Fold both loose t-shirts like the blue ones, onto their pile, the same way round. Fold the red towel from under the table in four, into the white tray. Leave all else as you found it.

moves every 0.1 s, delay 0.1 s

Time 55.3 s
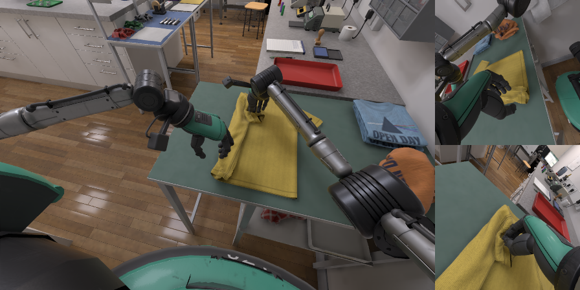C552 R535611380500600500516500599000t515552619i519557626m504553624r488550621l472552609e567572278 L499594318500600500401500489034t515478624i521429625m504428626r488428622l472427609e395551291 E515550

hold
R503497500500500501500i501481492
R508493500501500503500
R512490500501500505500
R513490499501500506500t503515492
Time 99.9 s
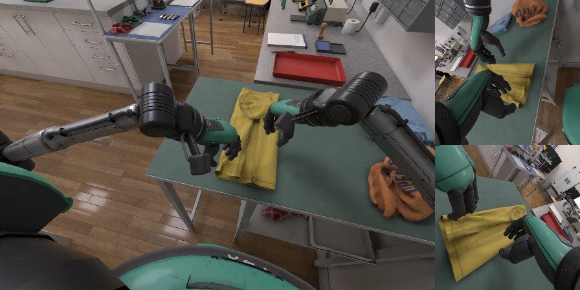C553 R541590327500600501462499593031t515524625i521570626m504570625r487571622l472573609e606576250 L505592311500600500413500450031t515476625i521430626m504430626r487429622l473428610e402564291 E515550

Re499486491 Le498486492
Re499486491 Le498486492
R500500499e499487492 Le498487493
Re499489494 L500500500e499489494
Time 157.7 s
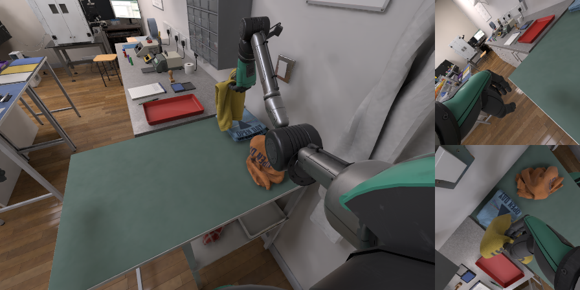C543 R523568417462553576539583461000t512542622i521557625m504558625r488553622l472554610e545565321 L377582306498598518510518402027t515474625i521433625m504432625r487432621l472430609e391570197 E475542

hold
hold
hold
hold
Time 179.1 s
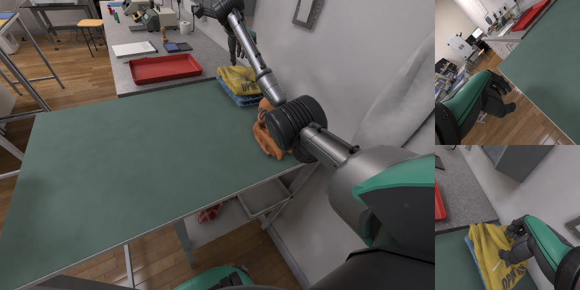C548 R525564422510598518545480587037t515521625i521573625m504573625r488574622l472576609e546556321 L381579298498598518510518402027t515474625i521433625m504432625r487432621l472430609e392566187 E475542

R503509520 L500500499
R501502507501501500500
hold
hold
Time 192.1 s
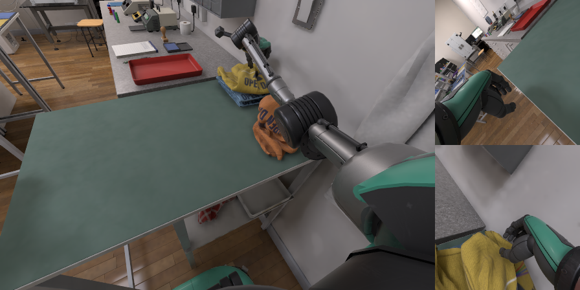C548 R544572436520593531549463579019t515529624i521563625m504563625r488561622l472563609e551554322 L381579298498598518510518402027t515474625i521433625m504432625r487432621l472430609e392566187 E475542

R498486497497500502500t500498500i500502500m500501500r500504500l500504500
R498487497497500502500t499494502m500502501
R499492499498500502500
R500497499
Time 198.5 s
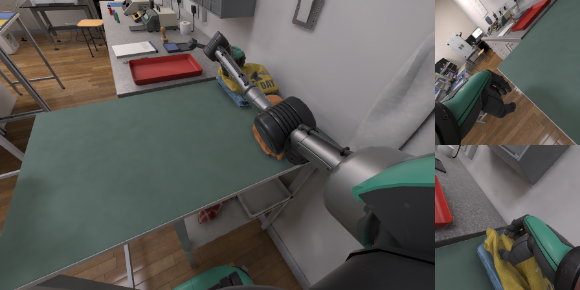C548 R520581433516593534541462583036t515521624i521572625m504572625r488573622l472575609e541558320 L381579298498598518510518402027t515474625i521433625m504432625r487432621l472430609e392566187 E475542

R502500504t500498500i500498500m500498500r500498500l500499500
R502501504t500504499i500499500m500499500r500495500l500495500
R502501503t501513497i500496499m500497499
R502501503t502522495i500491498m500495498
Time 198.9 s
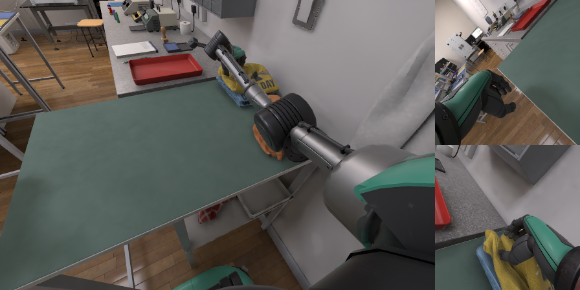C548 R521581434516593534541462583034t515522624i521571625m504571625r488570622l472572609e540556320 L381579298498598518510518402027t515474625i521433625m504432625r487432621l472430609e392566187 E475542

R502500503t502527492i500487497m500493498r500498500l501498500
R502500502t502522492i500488497m500493498r500497500l501497500
R502500502t501514495i499491498m500493499r500496500l500496500
R502500502i499494499m500494499r500495500l500495500
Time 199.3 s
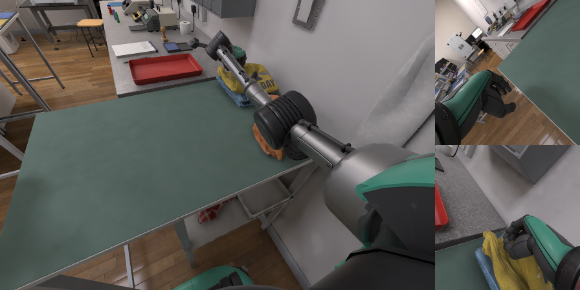C548 R522582435516593534541462583000t517549616i521559622m504563623r488566622l473568609e540555320 L381579298498598518510518402027t515474625i521433625m504432625r487432621l472430609e392566187 E475542

R501500502t500502500m500496500r500495500l500495500
R500501500t498483508i501506503m500503503r500498500l500498500
Rt498486507i501502502m500500503r500497500l500497500
R500501497i501501502m500499502
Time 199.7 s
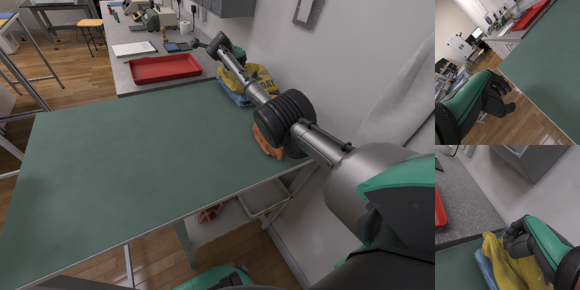C548 R522582435516593534541462583004t516542621i521561624m504561624r488561622l472563609e540554320 L381579298498598518510518402027t515474625i521433625m504432625r487432621l472430609e392566187 E475542

R499501497t500499501i500497500m500496500r500495500l500495500
R499502497i500496500m500496500
Rt501504499m500499499r500495500l500496500
R499501498t502515494i499492497m500496498l500497500
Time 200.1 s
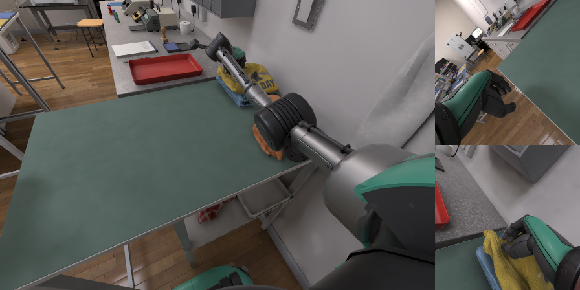C548 R522582434516593534541462583005t515538624i521558625m504557625r488557622l472558609e540556320 L381579298498598518510518402027t515474625i521433625m504432625r487432621l472430609e392566187 E475542

Rt503525489i499487495m500494497r500497500l500497500
Rt503524488i499487494m501493497
Rt503519490
Rr500499500
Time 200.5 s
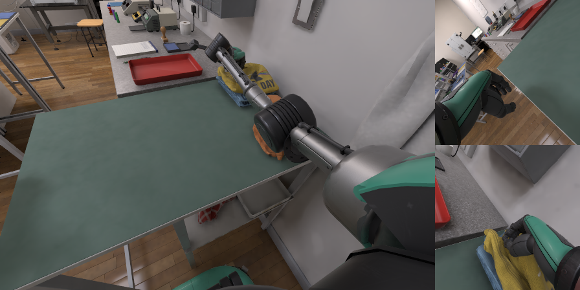C548 R521583434516593534541462583000t515550620i521556624m505552623r488553622l472555609e541557320 L381579298498598518510518402027t515474625i521433625m504432625r487432621l472430609e392566187 E475542

hold
Rt503516492
hold
Rm500496499l500499500
Rt503517491i500486494
Rr500499500
Ri499485494m500496498
Rm500495498
hold
Rl500499500
Rt503517491r500499500
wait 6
Ri499484494
hold
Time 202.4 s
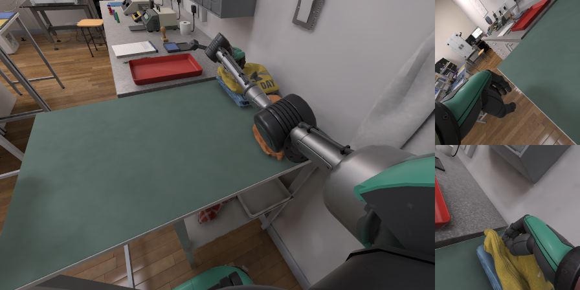C548 R521583434516593534541462583000t515551620i521556625m504552624r488551622l472553609e541557320 L381579298498598518510518402027t515474625i521433625m504432625r487432621l472430609e392566187 E475542

hold
Rt503518491m500495498l500499500
Rr500499500
hold
Rt503518490m501495497
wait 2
Rm500495498
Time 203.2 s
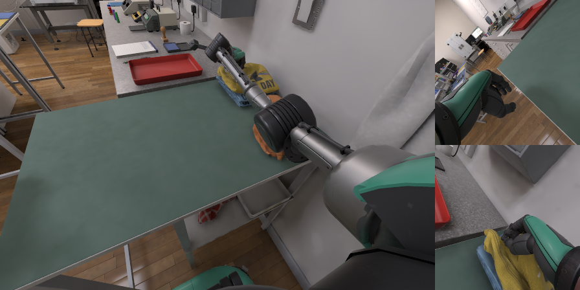C548 R521583434516593534541462583000t515551620i523555625m504551624r488550622l472552609e541557320 L381579298498598518510518402027t515474625i521433625m504432625r487432621l472430609e392566187 E475542

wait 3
Ri496485493
hold
Ri498484493
hold
hold
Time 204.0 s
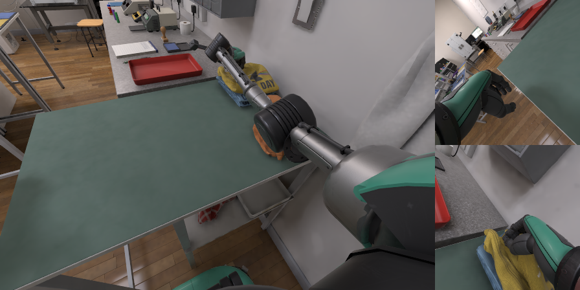C548 R521583434516593534541462583000t515552620i520557625m504551624r488550622l472552609e541557320 L381579298498598518510518402027t515474625i521433625m504432625r487432621l472430609e392566187 E475542

hold
Rl501499500
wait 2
R500497500498500501500
R500494501496500501500t502512494i497488495m500497498r500501500l499502500
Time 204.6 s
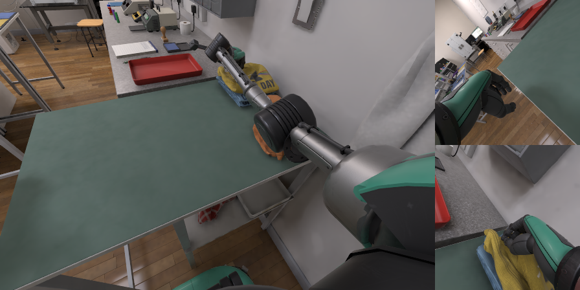C548 R521583434516593534541463583000t515552620i524555625m504551624r488550622l473551609e541557320 L381579298498598518510518402027t515474625i521433625m504432625r487432621l472430609e392566187 E475542

R500493501496500502500t501497500i497496498m500503500r500506500l500505500
R500493501496500502500t500487504i498500500m500505501r500507500
R500494500t500480504i498507500m500508501r500510500l500511500
R500495499t500487503i499502500m500505501r500504500l500506500
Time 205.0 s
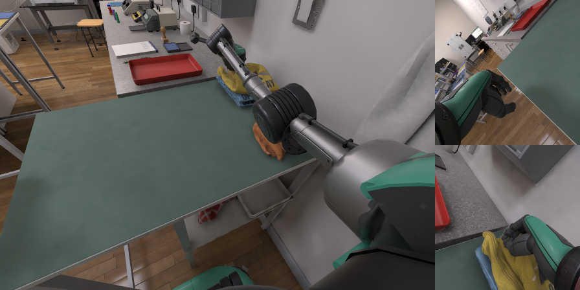C548 R521580434514595528542469585000t515545622i522556625m504554624r488556622l473556609e539552321 L381579298498598518510518402027t515474625i521433625m504432625r487432621l472430609e392566187 E475542

R501499500t500489501i499507500m500508501r500507500l500509500
R501502502t500489500i500510500m500511500r500509500l500511500
R500506501t500489500i500510500m500511500r500509500l500509500
R500508500i500507500m500507500r500507500l500506500
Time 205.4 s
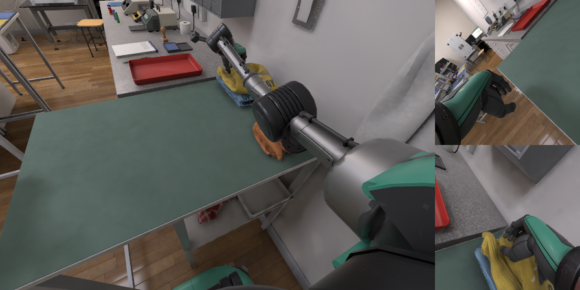C548 R521580435514595528542469585023t515528624i521566625m504566625r488566622l472569609e538551321 L381579298498598518510518402027t515474625i521433625m504432625r487432621l472430609e392566187 E475542

R500510500
R500508500
R501506500
R501506500
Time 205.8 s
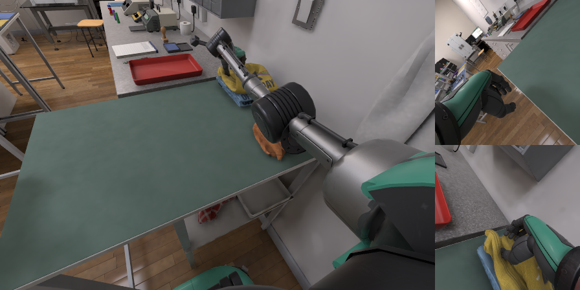C548 R521582435514595528542468585030t515525623i521570625m504570625r488571622l472572609e538551321 L381579298498598518510518402027t515474625i521433625m504432625r487432621l472430609e392566188 E475542

Rt500497501
hold
Rt501496502
hold
Rt501495502
Rt501494501
hold
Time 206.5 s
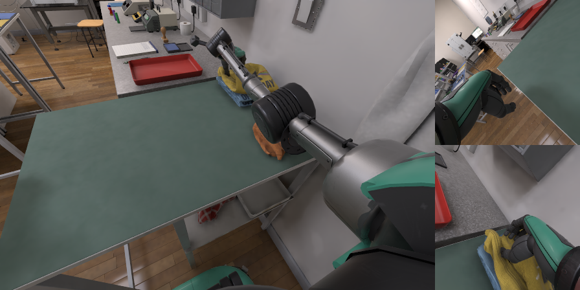C548 R521582435514595528542469585030t515526624i521570625m504570625r488571622l472572609e538551321 L381579298498598518510518402027t515474625i521433625m504432625r487432621l472430609e392566188 E475542

Rt501493501
hold
Rt501497501i500499500m500499500r500498500l500499500
R501507502t500501500r500495500l500495500
Rt501507499i500497500m500498500
R502508502t502515496i500493499m500496499r500496500
Rt503523493i500489497m500494498l500498500
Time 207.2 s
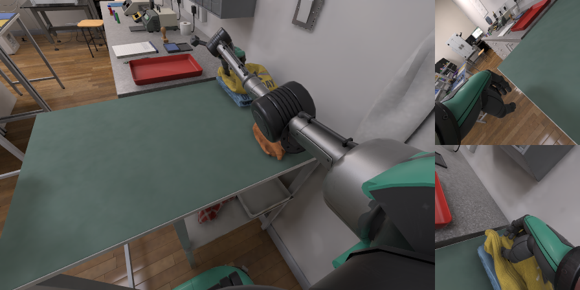C548 R521583435514595528542469585024t515529624i521568625m504569625r488566622l472568609e538551322 L381579298498598518510518402027t515474625i521433625m504432625r487432621l472430609e392566188 E475542

R502506502500500500500t503524491i500487496m500493498r500497500l500498500
R501503501i500490497m500494498l500497500
R501501500t502513494i499490497m500494499r500497500l500497500
R501502500i499489497r500497500l500497500
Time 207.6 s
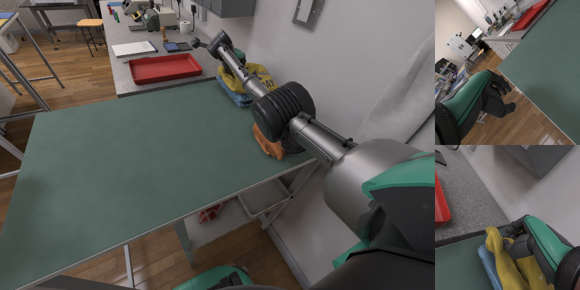C548 R521585435514595528542469585002t516546619i521561624m504563623r488563622l472565609e538551321 L381579298498598518510518402027t515474625i521433625m504432625r487432621l472430609e392566187 E475542

R500502499t502514494i499488497m500494499r500497500l500497500
R499503498m501494498r500497500
R499503498t502516493i500487496m501493498r500496500l500497500
R499503497i500486495
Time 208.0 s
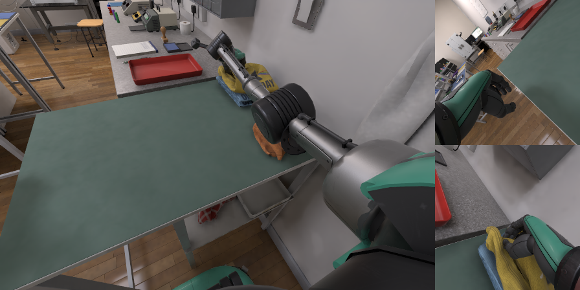C548 R521585435514595529542468585001t516546620i521561625m504562624r487561622l472562609e538552321 L381579298498598518510518402027t515474625i521433625m504432625r487432621l472430609e392566187 E475542

R499504497t502516492i499485495m500492498
R499504497t502517492r500497499l500499500
Rl500499500
Ri499484494m500492497r500496499l500498500
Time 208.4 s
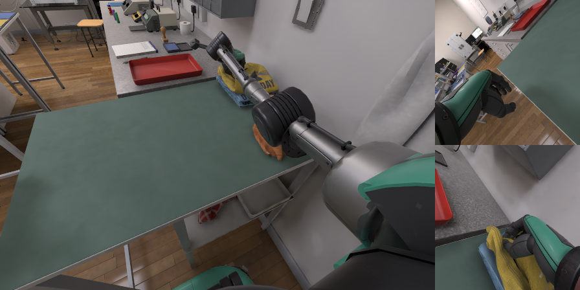C548 R521585434514595529541468585000t516546620i521562625m504561625r487560622l472560609e539553321 L381579298498598518510518402027t515474625i521433625m504432625r487432621l472430609e392566187 E475542

Rt502518491m500491497
hold
hold
Ri500483494
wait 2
Rr501497499
hold
Rl501499500
hold
Rm501491497
hold
R500501499r500497499
R498497499i500483494
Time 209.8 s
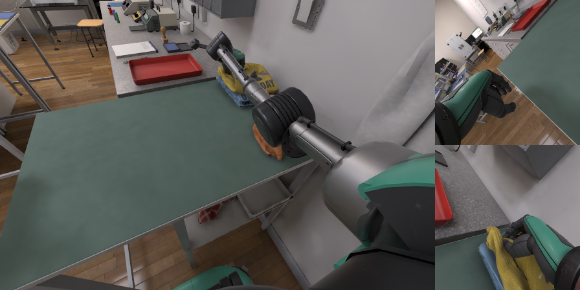C548 R521584434514595529541468585000t516546621i520561625m504560625r488558622l473557609e539553321 L381579298498598518510518402027t515474625i521433625m504432625r487432621l472430609e392566187 E475542

R497493499t502519491
R497490500
R497489500t502520490i499482493m500491496r500498500l500499500
R497489499r500498500
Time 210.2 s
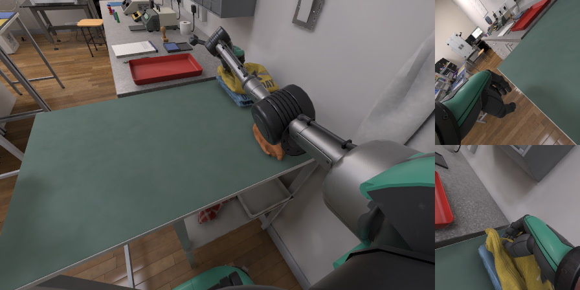C548 R520581434514595528542469585000t516546621i521561625m504560625r487556622l473557609e538552321 L381579298498598518510518402027t515474625i521433625m504432625r487432621l472430609e392566187 E475542

R496490498
R494492498m501491496
R493494497
R493494496
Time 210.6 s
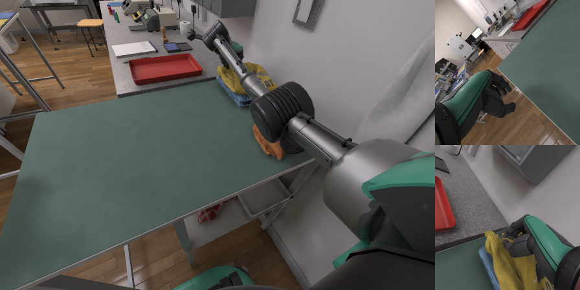C548 R518578433514595528542469585000t516546621i521561625m503559625r487555622l473556609e537551321 L381579298498598518510518402027t515474625i521433625m504432625r487432621l472430609e392566187 E475542

R493494497
R493494497
R492496496
R492499496499500500500
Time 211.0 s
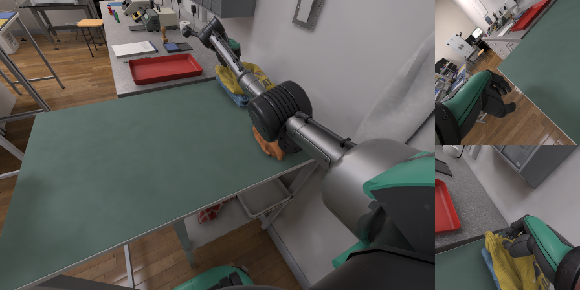C548 R514575431514595528542469585000t516546621i521561625m504559625r487555622l473556609e536550321 L381579298498598518510518402027t515474625i521433625m504432625r487432621l472430609e392566187 E475542

R491501496498500501500
R491501496
R492500497499500501500
R492500497
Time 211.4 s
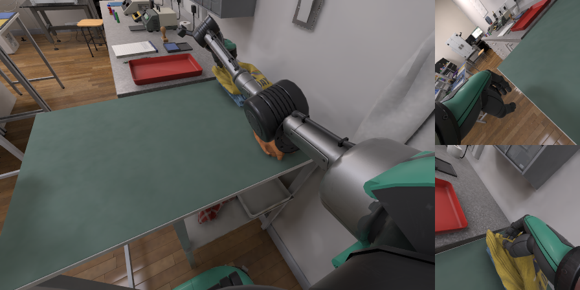C548 R511576430513596526542471586000t516546621i521561625m504559625r487555622l473556609e534550320 L381579298498598518510518402027t515474625i521433625m504432625r487432621l472430609e392566187 E475542

R494500497499500500500
R497500498499500500500
hold
hold
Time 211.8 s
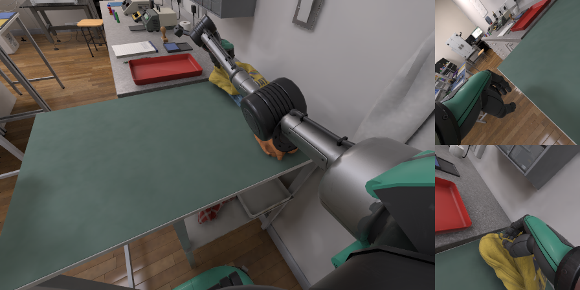C548 R509576429512596525542472586000t516546621i521561625m504559625r487555622l473556609e532549320 L381579298498598518510518402027t515474625i521433625m504432625r487432621l472430609e392566187 E475542

R501500500
hold
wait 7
R499489498500499500500
R498478497500498500500
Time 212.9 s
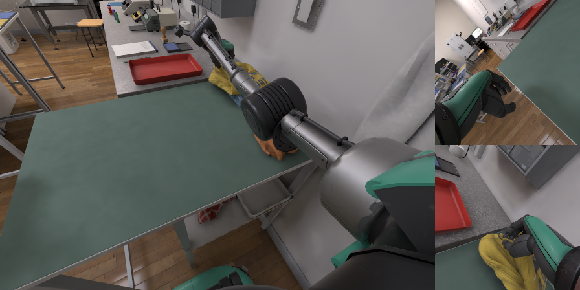C548 R509576429512596525542472586000t516546621i521561625m504559625r487555622l473556609e533549320 L381579298498598518510518402027t515474625i521433625m504432625r487432621l472430609e392566187 E475542

R498473496500497500500e506496503
R498473496500497500500
R498474496500497500500
R497473495500496500500 L500499500
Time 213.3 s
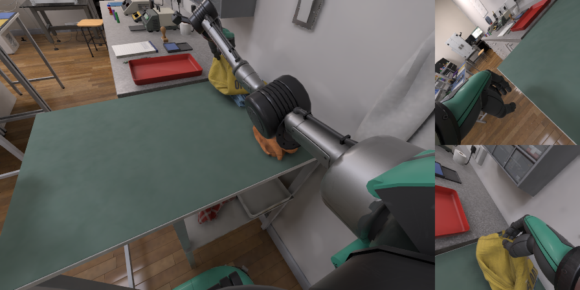C548 R508566428511596526539472588000t516546621i521561625m504559625r487555622l473556609e534547321 L381579298498598518510518402027t515474625i521433625m504432625r487432621l472430609e392566187 E475542

R493473491500494500500 L499493500500501500500
R488473487500492500500 L497487499500503500500
R487474485499490500500 L496484498500504500500
R487473485499490500500 L497484498499504500500
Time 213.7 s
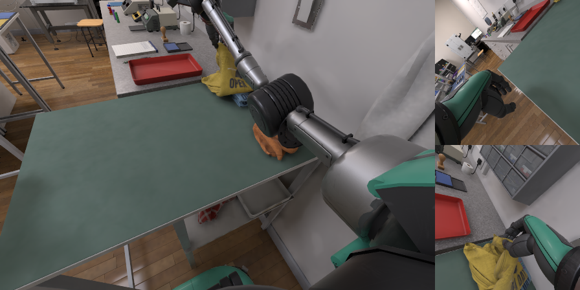C548 R505554424509596527531472591000t516546621i521561625m504559625r487555622l473556609e535547321 L380576297499598518508518402027t515474625i521433625m504432625r487432621l472430609e391565188 E475542

R487473485500490500500 L497484499499503500500
R486476485500490500500 L497485499500503500500
R483489484499491500500r500499500e503503499 L498491499
R480502483499491501500e507507500
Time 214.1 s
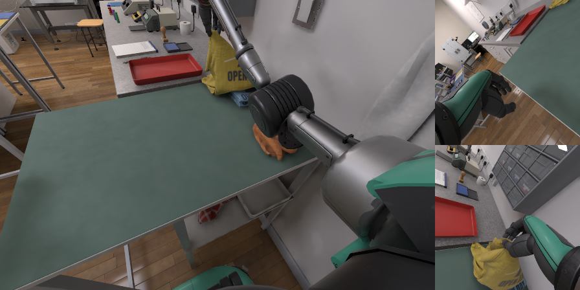C548 R499543417505596528516472595000t517546621i521561625m504559625r487555622l473556609e536547321 L379570297499599517503517401027t515474625i521433625m504432625r487432621l472430609e389561189 E475542

R479508483499491500500e506511499
R479509483499491500500
R478509483498491500500
R478509483498491500500
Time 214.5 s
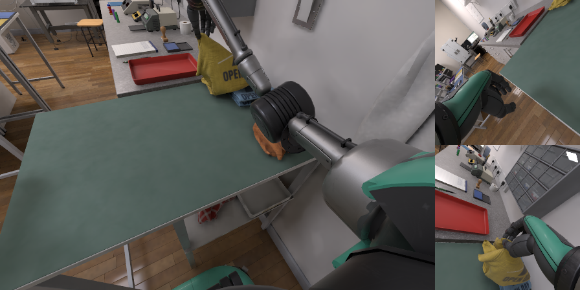C548 R490545410501596527503473596000t517546621i521561625m504559625r487555622l473556609e537552321 L379569297500599517503517401027t515474625i521433625m504432625r487432621l472430609e389561189 E475542

R478508483499491500500e504507497
R479509483499490501500e506505499
R479509484499491501500e502506498
R479511484499491500500
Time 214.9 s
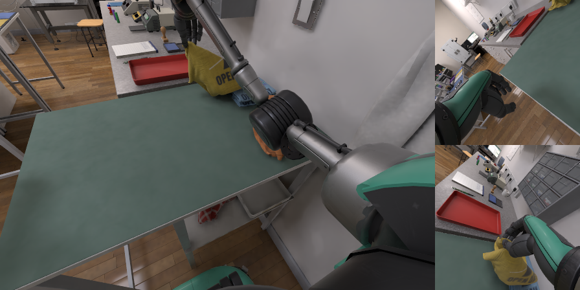C548 R480549402498597525489474596000t517546621i521561625m504559625r487554622l473556609e538555320 L379569297500599517503517402027t515474625i521433625m504432625r487432621l472430609e389561190 E475542

R480513485499492500500
R482516487499493500500
R482519488499494500500e503507498
R483520488499495500500e505505499
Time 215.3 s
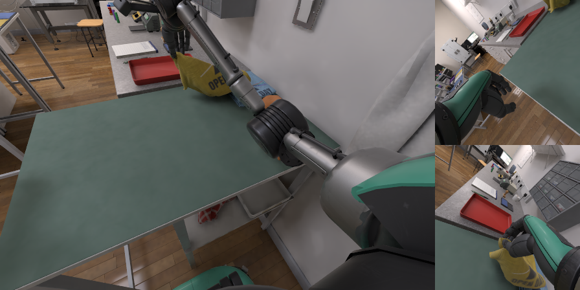C548 R471555396495597524478476594000t517546621i521561625m504559625r487554622l473556609e537559318 L379569297500599517503517402027t515474625i521433625m504432625r487432621l472430609e389561190 E475542

R484520489499495500500
R483519489499494500500
R483519488499494500500
R483519488499494500500e501505498
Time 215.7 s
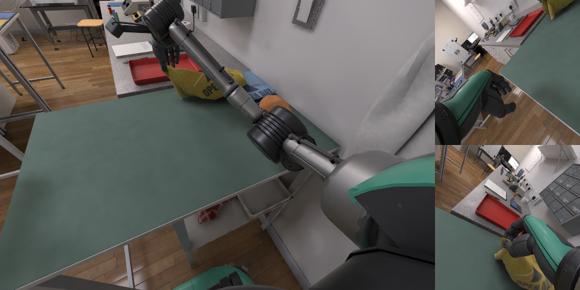C548 R463564391493597522470477593000t517546621i520561625m504559625r487554622l473556609e537562317 L379569297500599517503517402027t515474625i521433625m504432625r487432621l472430609e389561189 E475542

R483519488499494500500e504502500
R484519489499494500500e501503499
R483520488499494500500
R484518489499495500500
